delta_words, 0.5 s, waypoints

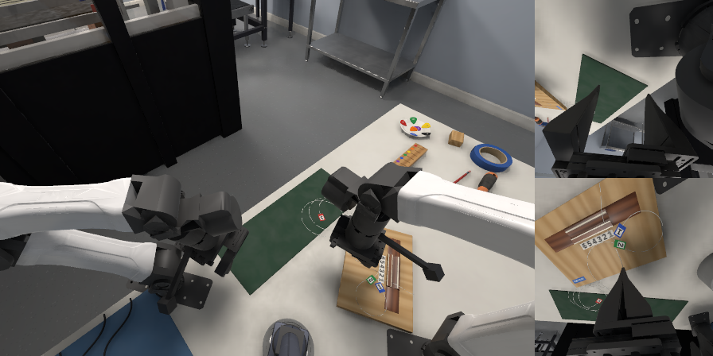R 222 560 226, 0 100 0, -51 0 -86, 0. L -120 563 233, 24 93 27, -84 6 54, 75. Camera 642, 0 76 65, 100 0 0

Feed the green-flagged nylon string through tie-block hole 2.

R right 2 down 46 away 22 tipaway 0 L right 0
